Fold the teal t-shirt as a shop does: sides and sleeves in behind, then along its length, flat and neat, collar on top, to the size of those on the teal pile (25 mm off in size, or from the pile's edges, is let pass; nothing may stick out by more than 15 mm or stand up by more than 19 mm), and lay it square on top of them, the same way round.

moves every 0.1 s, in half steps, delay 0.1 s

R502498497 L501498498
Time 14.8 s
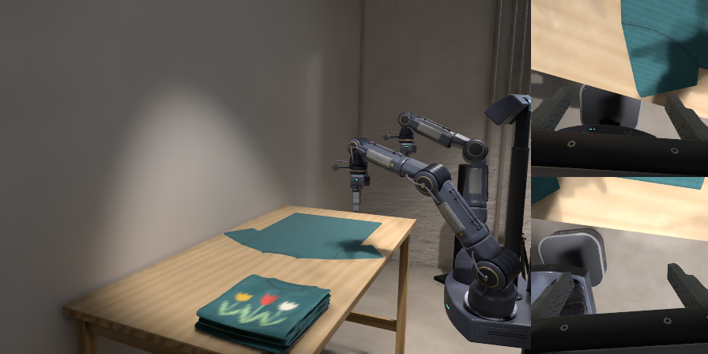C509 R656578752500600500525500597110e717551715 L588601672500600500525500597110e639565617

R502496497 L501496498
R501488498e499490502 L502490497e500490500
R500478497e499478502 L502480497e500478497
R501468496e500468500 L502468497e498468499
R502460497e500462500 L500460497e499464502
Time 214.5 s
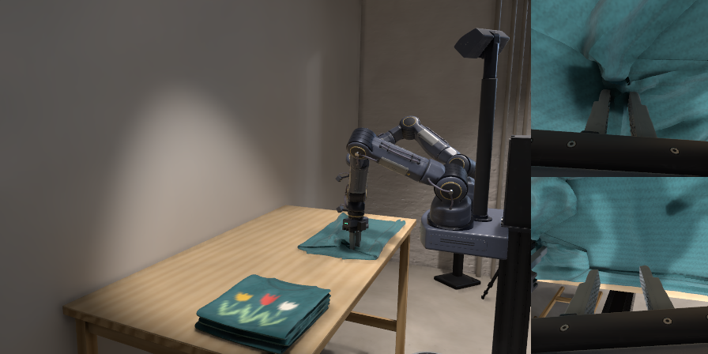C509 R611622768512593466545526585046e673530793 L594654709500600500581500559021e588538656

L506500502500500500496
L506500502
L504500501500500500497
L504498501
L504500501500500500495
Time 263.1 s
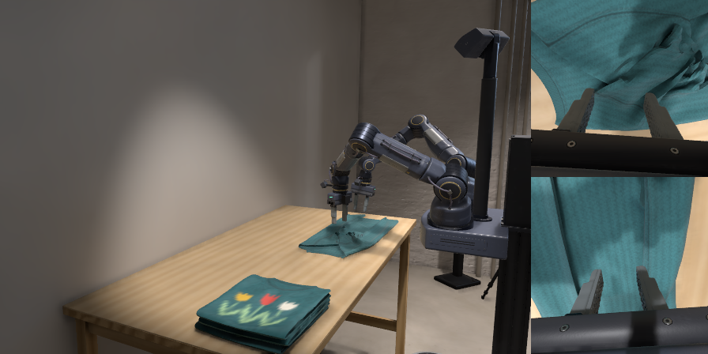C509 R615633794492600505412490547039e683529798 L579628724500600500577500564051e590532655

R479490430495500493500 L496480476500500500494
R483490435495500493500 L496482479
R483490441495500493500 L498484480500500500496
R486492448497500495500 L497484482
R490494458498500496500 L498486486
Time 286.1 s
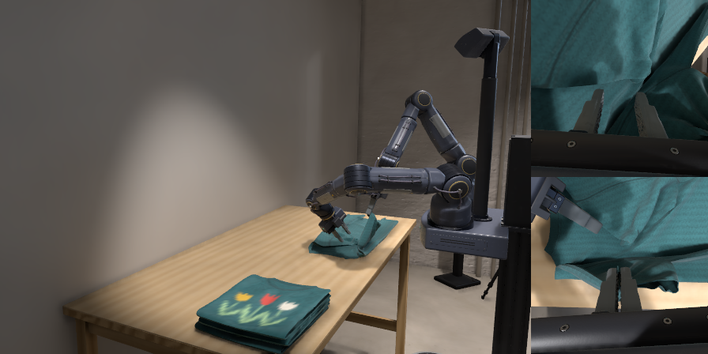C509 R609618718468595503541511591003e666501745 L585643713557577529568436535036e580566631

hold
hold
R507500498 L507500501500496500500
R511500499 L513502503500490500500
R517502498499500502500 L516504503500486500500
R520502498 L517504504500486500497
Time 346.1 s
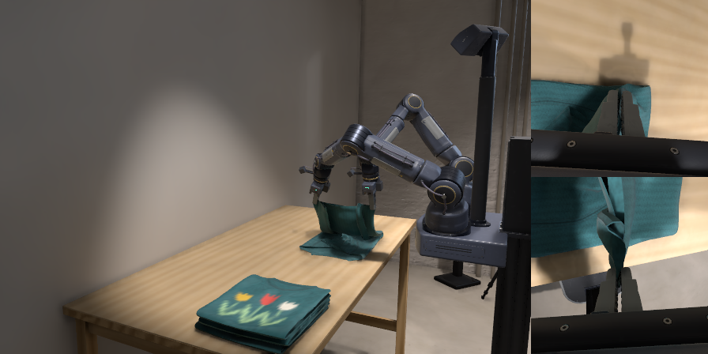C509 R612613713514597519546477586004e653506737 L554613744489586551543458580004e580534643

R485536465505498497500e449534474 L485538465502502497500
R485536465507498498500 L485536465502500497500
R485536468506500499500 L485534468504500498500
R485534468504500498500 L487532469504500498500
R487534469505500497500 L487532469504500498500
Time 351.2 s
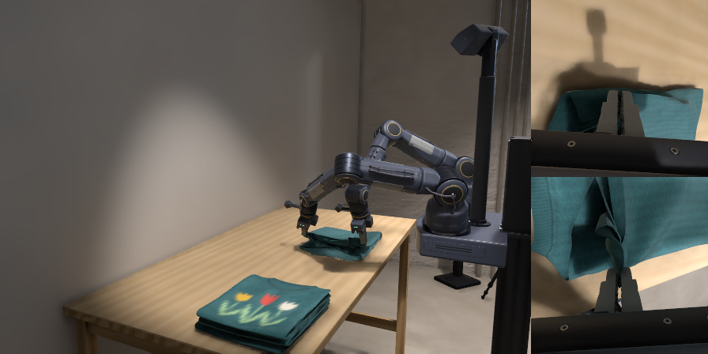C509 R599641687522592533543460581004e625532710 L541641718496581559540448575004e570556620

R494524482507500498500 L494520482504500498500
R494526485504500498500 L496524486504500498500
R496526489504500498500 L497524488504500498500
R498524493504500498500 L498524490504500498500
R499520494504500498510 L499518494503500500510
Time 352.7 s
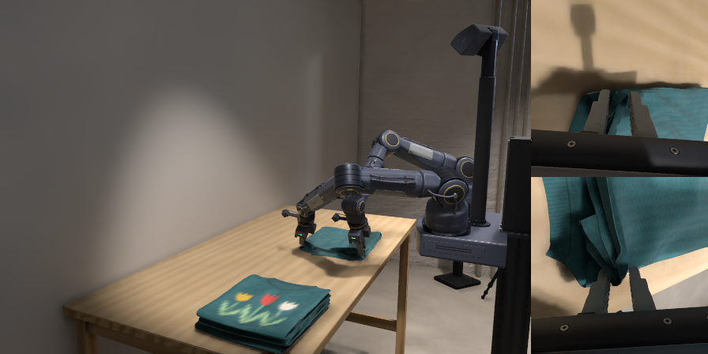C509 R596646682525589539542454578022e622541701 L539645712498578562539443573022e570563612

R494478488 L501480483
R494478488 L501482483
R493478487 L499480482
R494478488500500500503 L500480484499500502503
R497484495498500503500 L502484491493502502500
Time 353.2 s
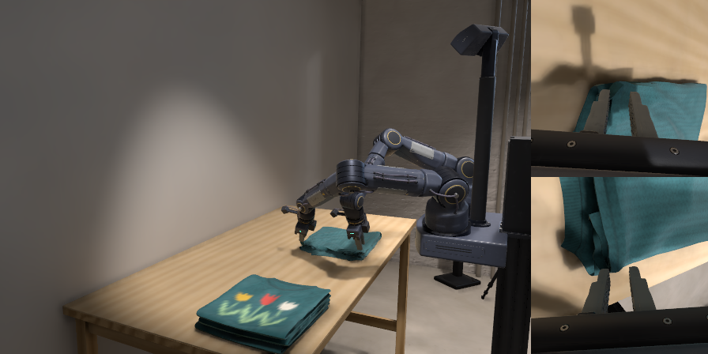C509 R594641679525589539542454578022e623540700 L539641708498578562539443573022e570560609

R502488501493500505507 L503490500489502504507e501478518
R503490505488500506500 L502490507483500505500e500472536
R505490504487500507504 L502488507479500507504
R503488502485500509500 L502486507478502508500
R503488502483500509505 L501488506477502510505
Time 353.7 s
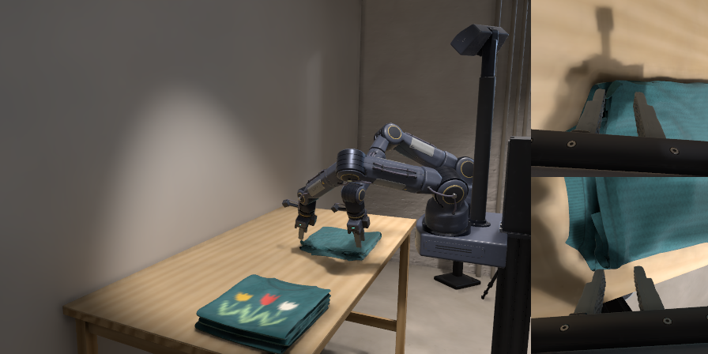C509 R594638679521593531544463582033e624535704 L539638708495586551542455579033e571552614

R502486504483500509500 L499486507475502508500
R501486506484500507503 L501484508475500508503
R502486504485500509500 L501484506477500510500
R505488504485500509503e510486539 L501486506478502508503
R503488502487500507500 L502488504482502506500
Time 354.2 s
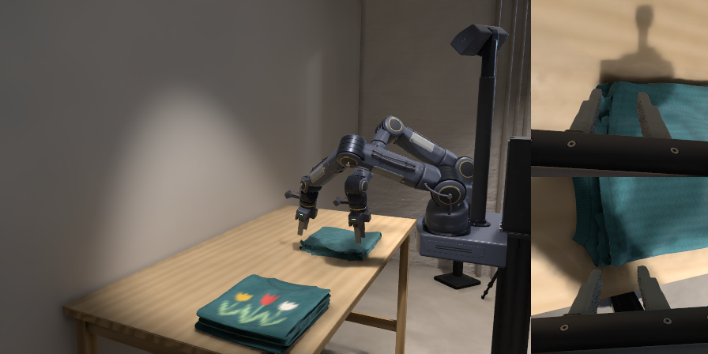C509 R594635680513598517546479586044e627529713 L538635709488594532546477586044e574542627

R502492504489500504500 L502492504485500506500
R502494501495500503500 L502494501490500502500
L502496501
hold
hold
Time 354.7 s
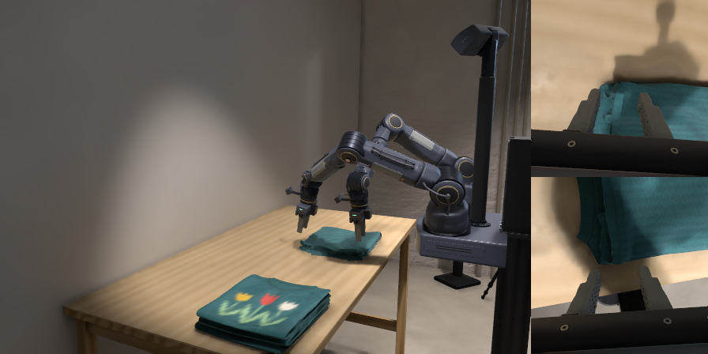C509 R594634680510599511547486587044e629526719 L538634710486596523547486587044e576539634

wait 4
R503500502
hold
hold
hold
R501510496 L503512500498500499500
R499524492499500502504 L502524497497500495504
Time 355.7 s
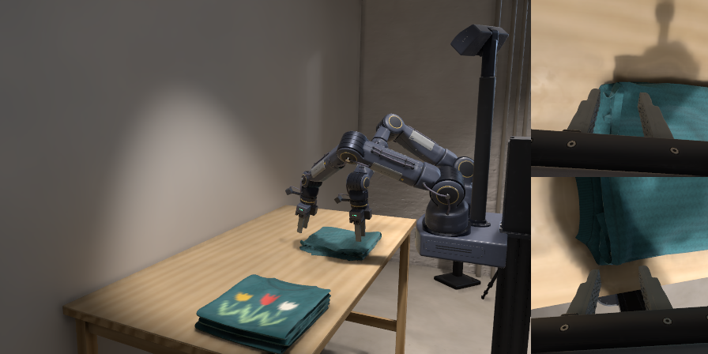C509 R594634680510599511547486587044e629527719 L538634710486596523547486587044e575540634

R498538490 L501536496493502492500
R497540488499500502506 L501538496495502491506
R499536489 L502536497495502493500
R499530492 L501530496495500493500
R501522496 L503520500
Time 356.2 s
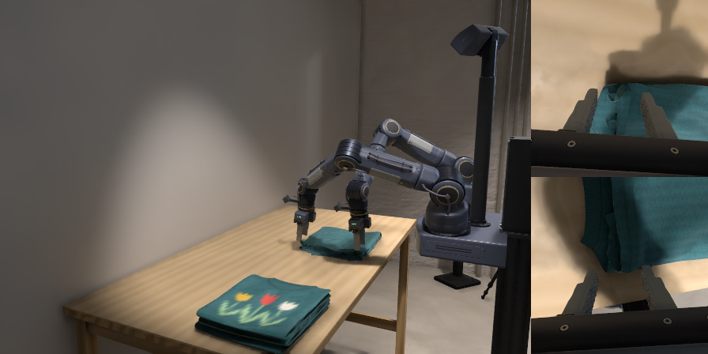C509 R593643678509599510547486587050e626532715 L538643709492598519547487587050e573547637

R501514498 L502512501
R503510500 L503510500
R503512500 L503510500e496516499
R503514500 L502512501
R502514501 L502514501
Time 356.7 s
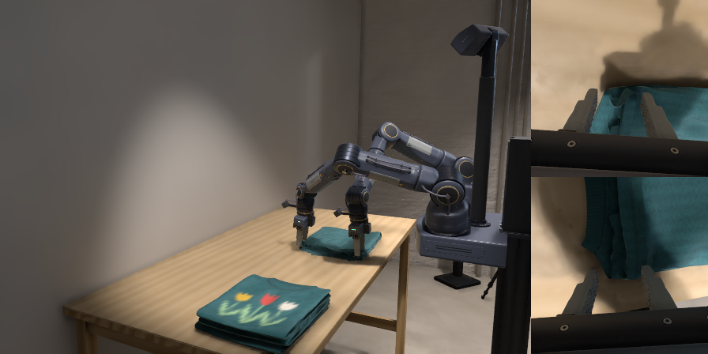C509 R593648677509599510547487587050e624536714 L538648709494598518546487588050e572551638

R502514501 L503516500
R502516501 L503514500
R503516500 L502514501
R503514500 L502512501
R503510500 L503510500
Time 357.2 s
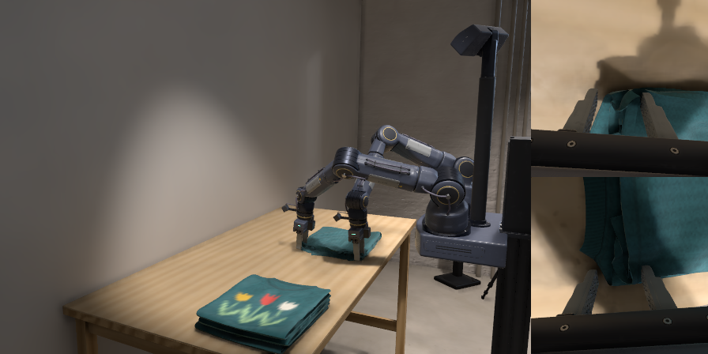C509 R593652677509599510547486587050e623538713 L537651709494598518546487588050e572553638

R503508502 L503508500
hold
L503502500
R503502500
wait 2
L503502500501502498500
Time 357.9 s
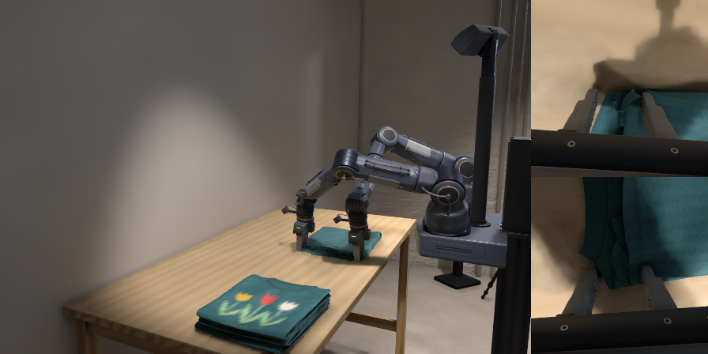C509 R593654677509599511547486587050e622539712 L538653709494598518546487588050e572555639

R503502502498500499496 L502502501504502498496
L503502502504500498500
R505502504501500498492 L505500504503500500492
R506502505503500500500 L505500504501500498500
R505502504503500500494 L503500502501500498494
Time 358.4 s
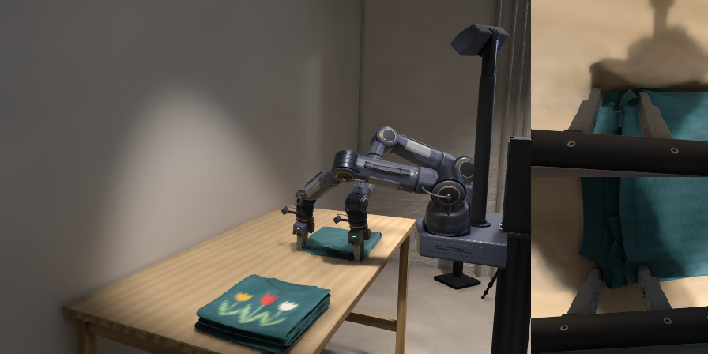C509 R593654678510599512547485587042e622539712 L538653710495598521547483587042e571556637

R505502504501500498500 L505502504503500500500
R505502504501500498496 L505502504504500498496
R505502504502500497500 L505500504
R505504504504500498495 L505500504504500498496
R505504507504500498500 L505500504504500498500
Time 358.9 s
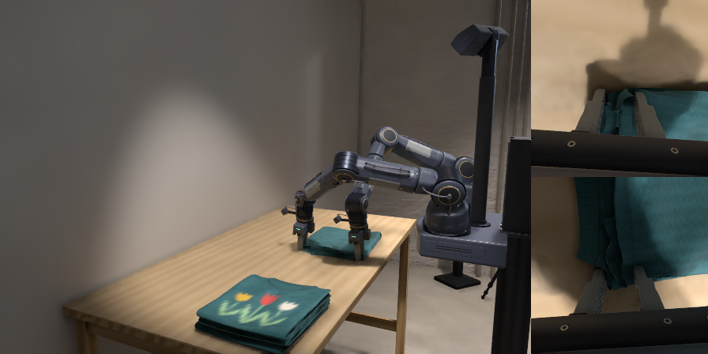C509 R594654679512598514546482587029e622539711 L538653711497597524547480586030e571557636

R506502505504500498496 L505502504505500497495
R506502505504500498500 L505502504505500497500
R506504505505500497495 L505500504507500498495
R505502507507500495500 L506500505507500498500
R505502507507500495495 L506502505508500496496
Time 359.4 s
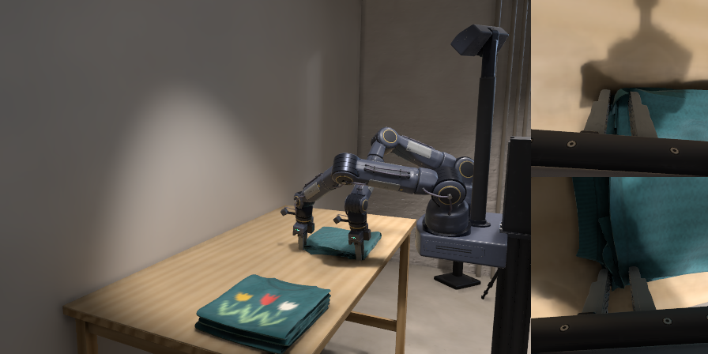C509 R594654680514597518546477586022e622540710 L539653711500596529546474585021e570558634

R505504507508500496500e494514495 L506502505509500495500
R506504505509500495494 L506502505511500493494
R508504506511500493500 L506502505513500493500
R507504508513500493493 L505502504513500493493
R507504508516500493493 L505500504512500494493
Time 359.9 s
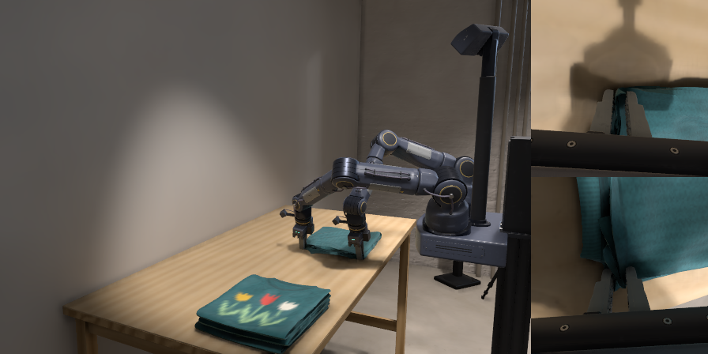C509 R595653680518595526545469584014e621542707 L539653713504592538544464582014e569561629

R507504508516500493495 L503500505508500496500
R507504508511500493495 L503502505
L505502504501500498500
hold
hold
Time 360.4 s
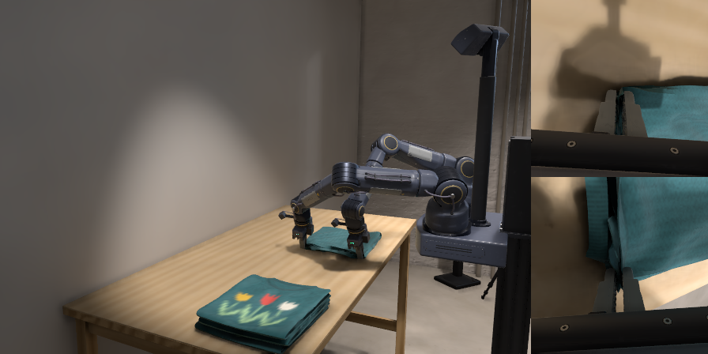C509 R595653681523591536543458580007e621545701 L540653713508590544543457580008e569564626

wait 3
R505498504 L503494502499500502500
R505492504497500500500 L503488502498500503500
R506484505496500502500 L503482505496500502500
R506478505496500502500 L505476507496500502500
R505474504496500502500 L505472504495500503500
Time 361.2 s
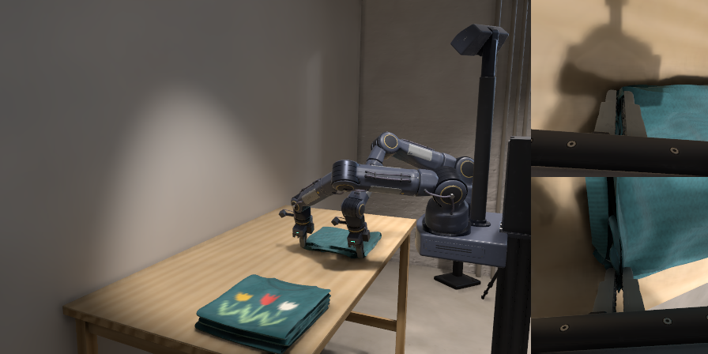C509 R596651682522591534543459581007e622542703 L540650714507591542543459581007e569561628

R505472504495500503500 L503472502495500503500e503482505
R505470504495500503500 L505470504495500503500e502486507
R505470504496500502500 L505470504495500503500e504480508
R503470505496500502500 L505470504496500502500
R503470505495500503500 L505472504496500502500
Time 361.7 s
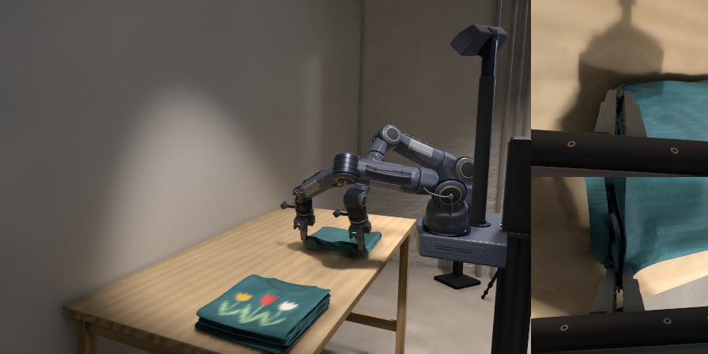C509 R596644683520593530544464582007e624536707 L541644715504592538544464582007e570556629

R505474504496500502500 L505474504495500503500
R503476502496500502500 L505476504
R503478502496500502500 L503478502496500502500
R503482502496500502500 L502480504
hold
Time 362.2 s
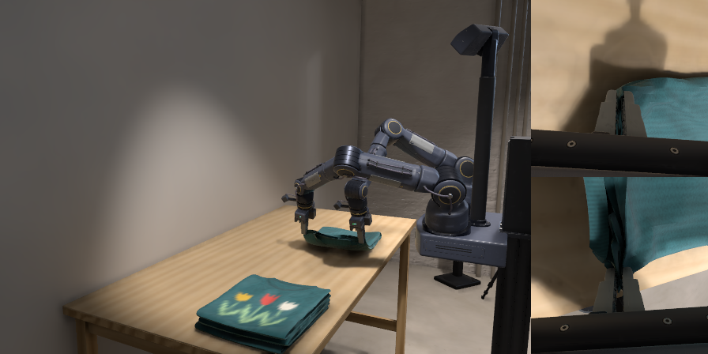C509 R596638684518595527545468583007e626530711 L541638715503594534545468583007e572550631

R503496500
R503498500 L503498500
hold
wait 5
R505492504 L505490504499500502500
R507484508499500502500 L505484507
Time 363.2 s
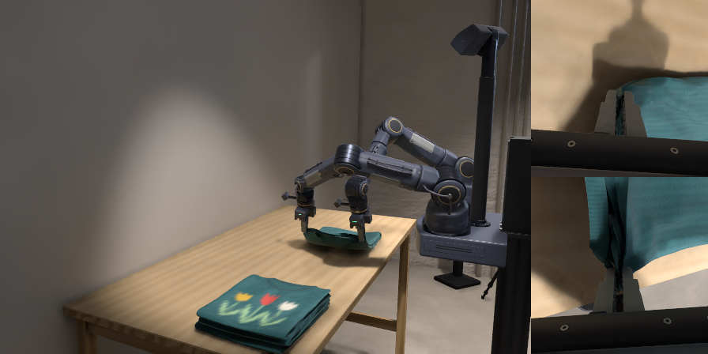C509 R596637684518595526545469584007e627529712 L541636715503594534545469584007e572549631

R508478509 L508478509498500503500
R507474511497500500500 L507476511
R508474512497500500500 L508474512499500502500
R507472513 L507474511499498502500
R508472512499500502500 L508472512498500503500
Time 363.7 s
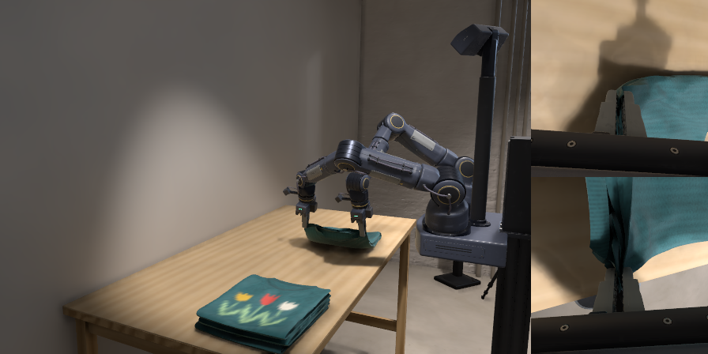C509 R598631686517595524545470584007e630525715 L542631718501595533545470584007e573546633

R510470513496500502500e516482525 L510470513498500503500
R510468513496500502500e517482529 L510468513496500502500
R509466515 L510468513496500502500
R509464515499500502500 L509464515498500503500
R512464514496500502500 L510464513498500503500
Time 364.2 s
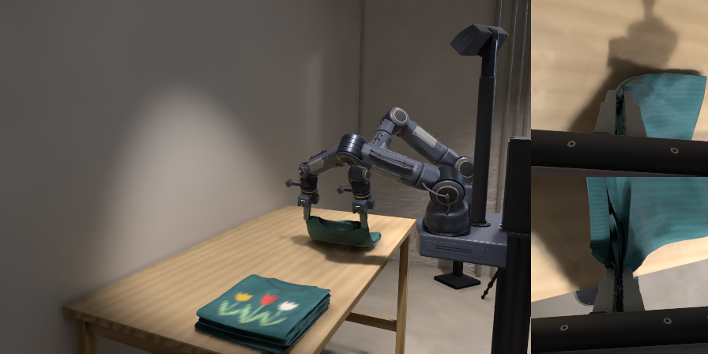C509 R599623690516596522545473585007e635519720 L544624721499595530546474585007e575541636

R512462514496500502500 L510462513498500503500
R510462516496500502500 L510462513498500503500
R512462514496500502500 L509462515498500503500
R510460516 L510462516498498503500e509488515
R512460517496500502500 L512460517496498505500e509490515
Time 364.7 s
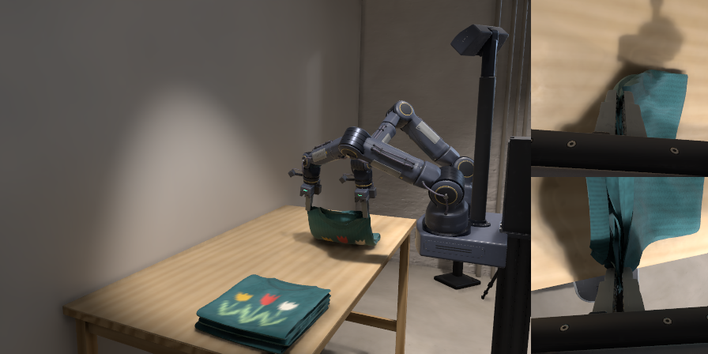C509 R602613694514597518546477586007e643511727 L546613725496596528546477586007e579535640

R513458518496500502500 L512458517496500505500e511488519
R513458518496500502500 L512458520496500505500
R513458518496500502500 L512460517
R512456517496500502500 L510456516498500503500
R509456515496500502500 L510456513496500505500
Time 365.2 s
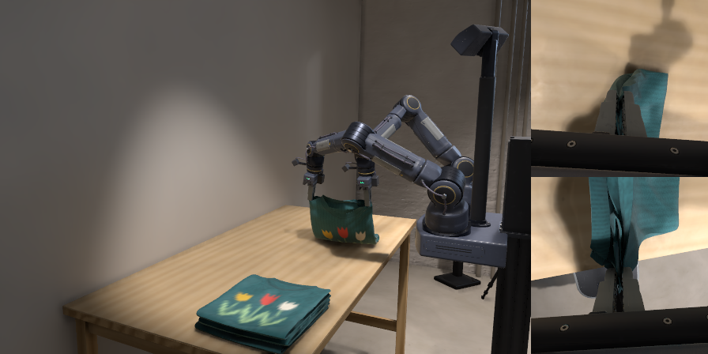C509 R605603698512598515546481587007e651506732 L549604729493597525546481587007e582531643

R508456512496500502500 L507456511496500505500
R507456508495500503500 L505458507495500503500
R505454504495500503500 L505456504495500503500
R504456501496500502500 L504456501496500505500
R501456498496500502500 L500454497496500505500
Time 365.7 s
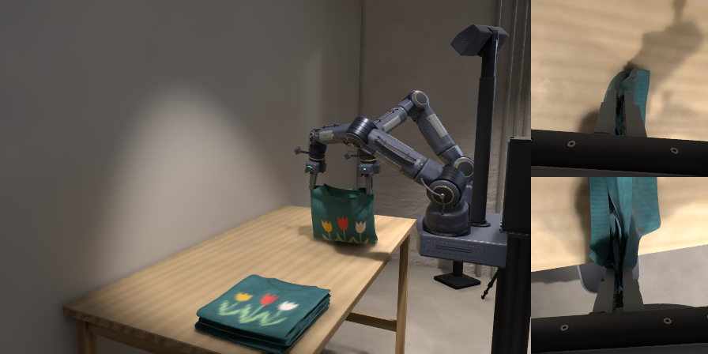C509 R606590701510599510547486587007e661501736 L550591732489597521547486587007e586526647

R500454497495500503500 L499454494496500505500
R501456496495502503500 L499456494496500505500
R501456496496500502500e514496508 L501456496496500505500
R499456494496500502500e511496509 L499456494496498505500
R499458494496500502500 L498460493496500505500
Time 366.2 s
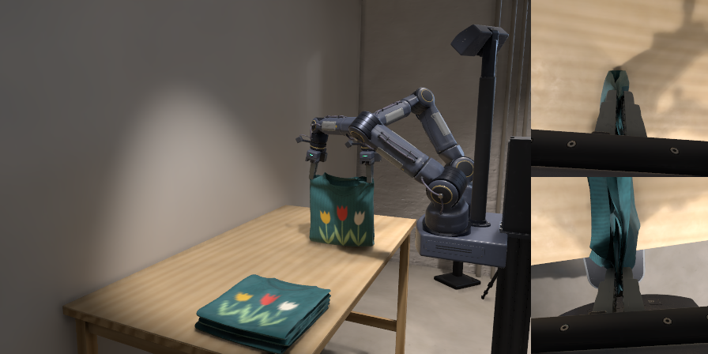C509 R606580701507600507547491588007e665499737 L549581731486597518547491588007e589523648

R499460492495500503500 L498464490496500505500
R499464492496500502500 L498466490495500503500
R496466489496500502500 L496466489
R497468488496500502500 L496468486498500503500e501498498
R494470485 L494470482
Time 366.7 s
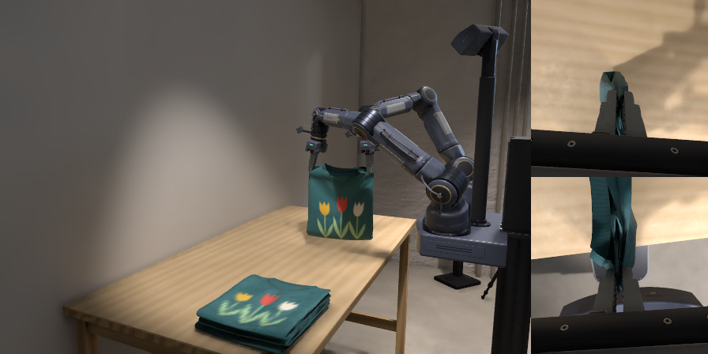C509 R605570699505600503547495588007e668498737 L548571729483597515547495588007e592520650

R494472482497500500500 L494472482498500503500
R492474481496500502500 L494474482498500503500
R494476482 L494476482498500503500
R495478483 L492478481
R494480482499500502500 L492480481498500503500
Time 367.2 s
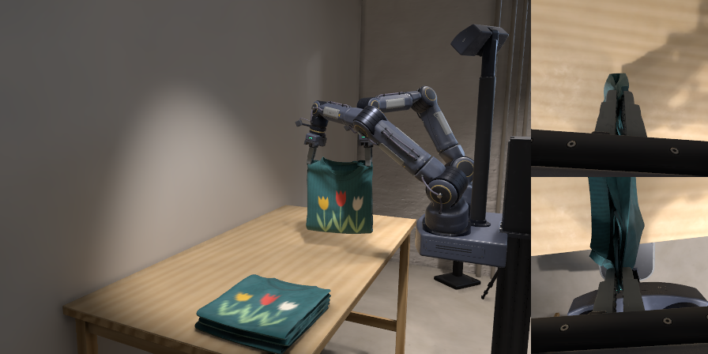C509 R603563695504600500547498588007e667497735 L546564725480597513547498588007e593518648

R493482484 L494482482
R496484486497500500500 L496484486
R498490490 L498490490
R501496496499500502500
hold
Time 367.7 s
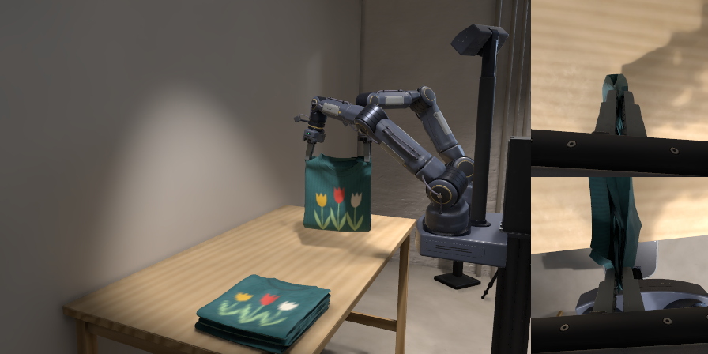C509 R601559691504600498547500588007e665498734 L544561721479597512547500588007e593516646

hold
hold
R503498500
hold
hold
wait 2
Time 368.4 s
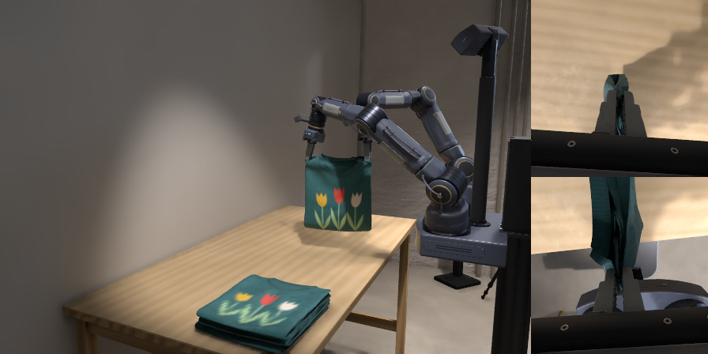C509 R601559691503600498547500588007e665498734 L544561721479597512547500588007e593516646

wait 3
B500503500
B500509500
B500517500
B500524500
B500531500
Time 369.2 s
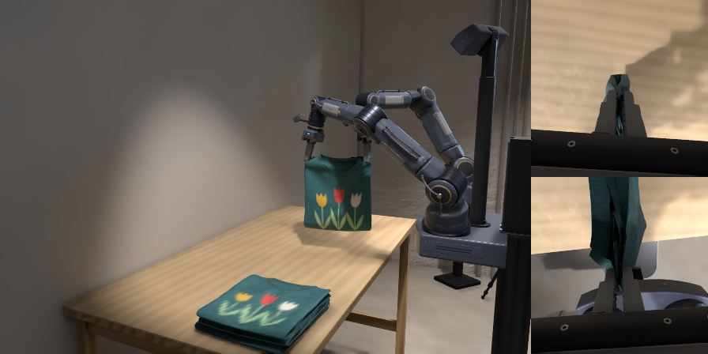C509 R599559687503600498547500588007e662498728 L542561717479597512547500588007e590516640

B500537500
B500543500
B501549500
B501554500
B500558500
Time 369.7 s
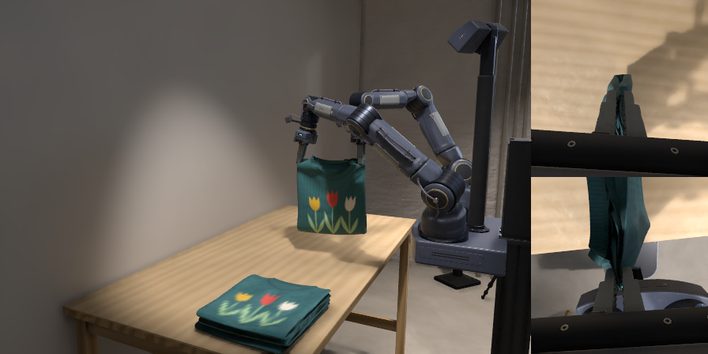C509 R589559670503600498547500588007e654498712 L532561700479597512547500588007e581516624

B500564500
L502496494 B500566501
B501569500
B501572500
B501574500
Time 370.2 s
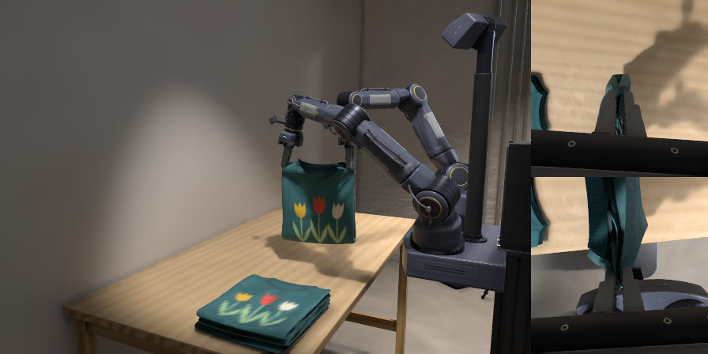C509 R573559640503600498547500588007e638498682 L516560670479597512547500588007e565516595

B500573501
B500573500
B500573500
B501573500
B501570500
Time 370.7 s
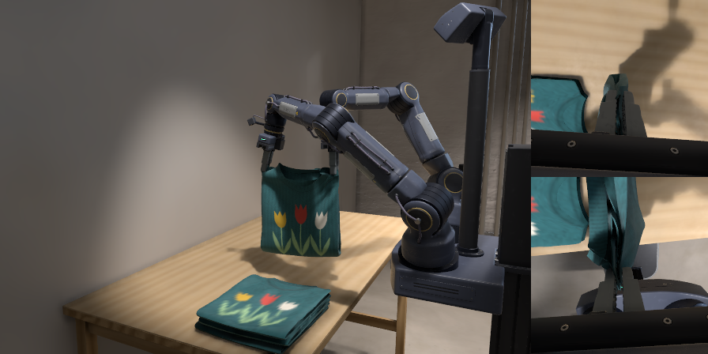C509 R554559606503600498547500588007e619498648 L498560635479597512547500588007e547516560

B500566500
B500563500
B500558500
B500555500
B500548500
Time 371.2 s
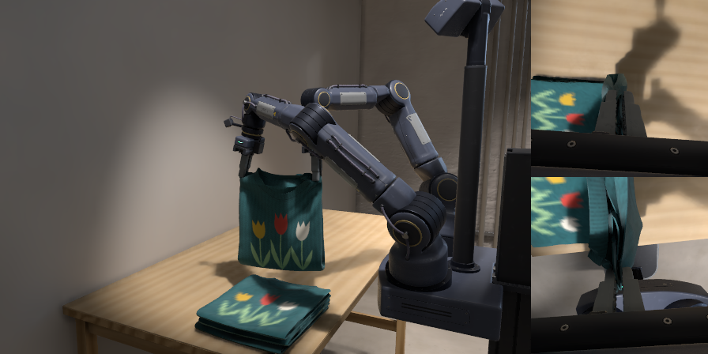C509 R536559572503600498547500588007e600498612 L479560602479597512547499588007e528516524

B501543500
B501538500
B500531501
B500524501
B500517500
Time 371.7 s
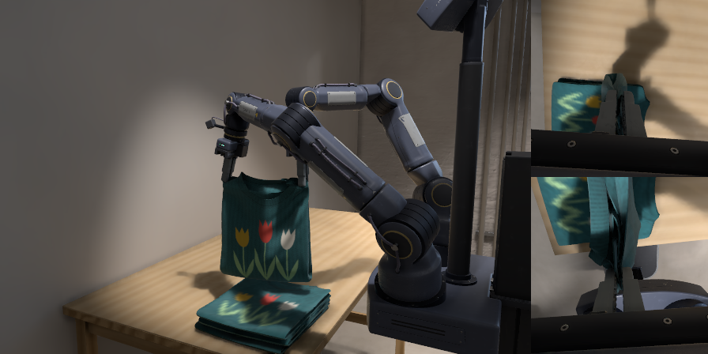C509 R527559555503600499547500588007e592498598 L470561585479597512547499588007e520516510

B500509500
hold
hold
hold
hold
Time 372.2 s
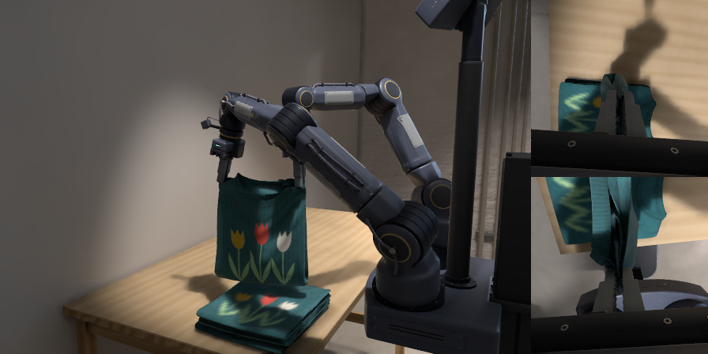C509 R525559551503600498547500588007e590498594 L468560581479597512547500588007e518516506

hold
hold
hold
hold
hold
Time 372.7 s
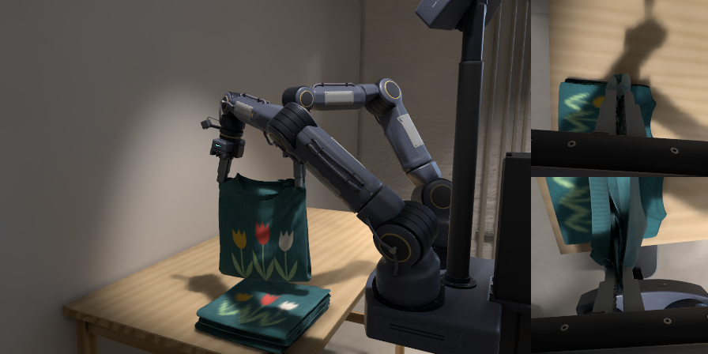C509 R525559551503600498547500588007e589498594 L468560581479597512547500588007e518516506

hold
hold
hold
hold
hold
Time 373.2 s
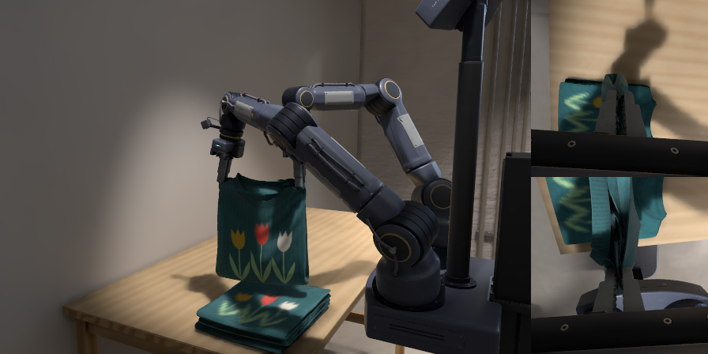C509 R525559551503600498547500588007e589498594 L468560581479597512547500588007e518516506

hold
hold
hold
hold
hold
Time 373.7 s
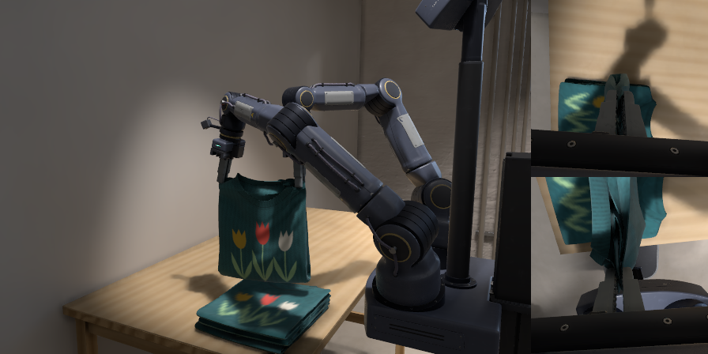C509 R525559551503600498547500588007e589498594 L468560581479597512547500588007e518516506

hold
hold
hold
hold
R501500493499500502500 L501498493499500502500
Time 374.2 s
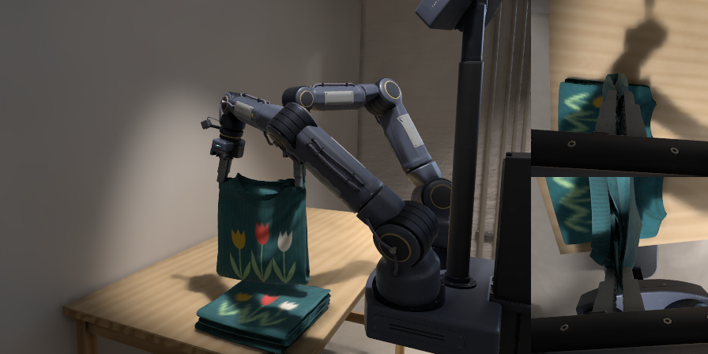C509 R525559551503600498547500588007e589498594 L468560581479597512547500588007e518516506

R497500485496500502500 L498500483496500502500
R496500476496500502500 L495500478496500502500
R494500475495500503500 L494500475494500501500
R494500472493500502500 L494498472493500502500
R494500472493500502500 L494498472493500502500
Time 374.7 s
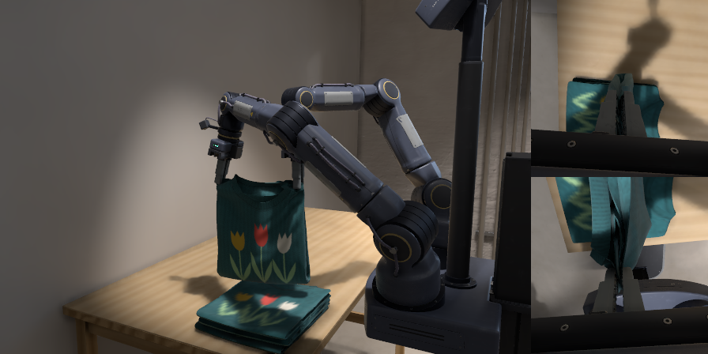C509 R523559547501600495547504588007e588498593 L466561576478597508547503588007e518516504

R493500471492500504500 L493500471493500502500
R492500468492500504500 L492500468492500504500
R492500468492500504500 L492500468492500504500
R492502465492500504500 L492498465492498504500
R492502465492500504500 L490498464492498504500
